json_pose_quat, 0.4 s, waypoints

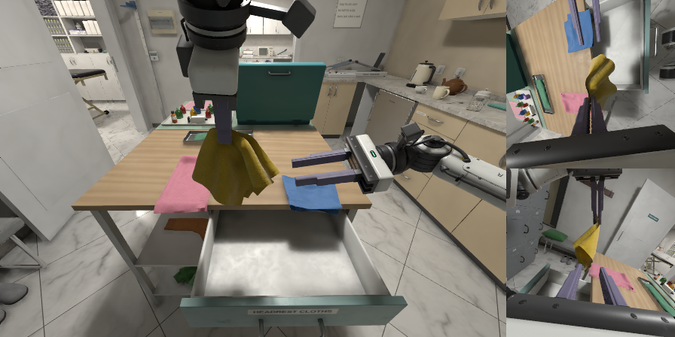R 510 -105 1013, 5 98 -21, 96 1 27, 42. L 484 52 1115, 43 8 -90, -90 -1 -43, 5. Base. Head 0 34. Camera 158 0 1259, 83 0 -56, 0 -100 0
{"right": {"position": [0.510, -0.105, 1.013], "rotation": [0.365, -0.485, -0.608, -0.512], "gripper": 0.042}, "left": {"position": [0.484, 0.052, 1.115], "rotation": [0.183, -0.697, 0.681, -0.130], "gripper": 0.005}, "base": [0.000, 0.000, 0.000], "head": [-0.001, 0.595]}

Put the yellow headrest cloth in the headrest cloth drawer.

{"right": {"position": [0.506, -0.108, 0.987], "rotation": [0.472, -0.453, -0.529, -0.540], "gripper": 0.035}, "left": {"position": [0.484, 0.060, 1.122], "rotation": [0.164, -0.687, 0.686, -0.174], "gripper": 0.000}, "head": [-0.001, 0.597]}
